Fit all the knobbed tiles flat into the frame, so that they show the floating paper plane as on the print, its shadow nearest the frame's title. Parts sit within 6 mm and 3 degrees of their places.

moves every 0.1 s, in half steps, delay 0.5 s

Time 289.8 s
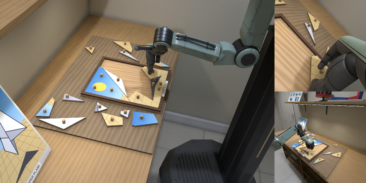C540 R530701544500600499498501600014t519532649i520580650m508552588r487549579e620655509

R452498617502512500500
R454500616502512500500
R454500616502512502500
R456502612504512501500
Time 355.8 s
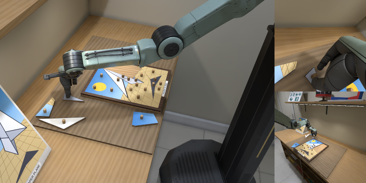C540 R444711496500600501468499595010t520536649i521577650m508553589r487548580e539637489

Rt500504500i500496500
Rt500501499i500498499
Rt500504498i500496498m500500497r500500497
Rm500500496r500500496
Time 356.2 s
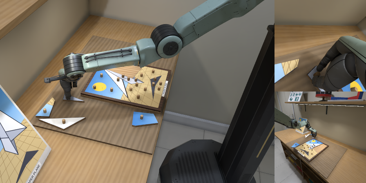C540 R444713496500600501468499595003t520540649i521572650m508553589r487548580e539636489

Rt500506499i501495499
R500496500m500500496r500500496
R500478500m500500496
R502462502500498500500r500500497
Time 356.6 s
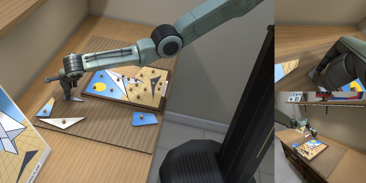C540 R444713496500600500468499595001t520542648i522570650m508553589r487548580e539636489

R511460506500494500500m500500497r500501497
R521466512500490500500
R526472518500488500500
R531478523500486500500
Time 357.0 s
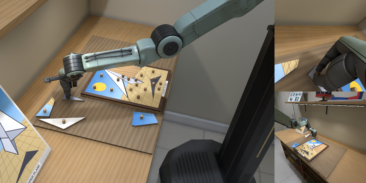C540 R444712496500600500468499595000t519543649i522570650m508553584r487549575e539636489

R538486528500482498500
R544490530500478498500
R546490530500478500500
R549492534502478500500
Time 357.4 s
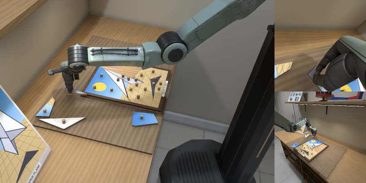C540 R447703498499600500461500592000t519543649i522570650m508553581r487550571e547647492

R558496540502472500500
R567500545500468500500
R577502551500464498500
R584502558500460498500
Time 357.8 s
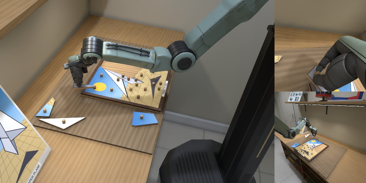C540 R457700505499600500448500585000t519543649i522570650m508553581r487550571e560659497

R590502561500458500500
R595500564500454500500
R597500565500452498500
R596500566500454498500
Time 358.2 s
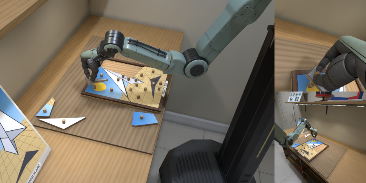C540 R471700514500600500428499570000t519543649i522570650m508553581r487550571e578670505

R589500561500458500500
R574502549502464498500
R556502539502472498500
R530502521500484498500t501505499r500501500
